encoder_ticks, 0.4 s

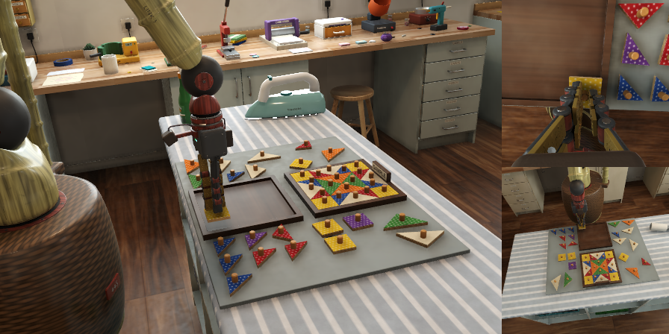R joints -20 0 35 116 -1 29 -9, 407 133 74, 0 -1 -100, 50 -87 1, 8. Torso joints 243. Base. Camera 684 -797 597, -19 89 -42, 98 17 -7
1825,2048,2449,3371,2037,2373,1942,8,243,0,0,2048

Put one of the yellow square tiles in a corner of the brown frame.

1824,2053,2453,3369,2040,2368,1935,0,243,0,0,2048
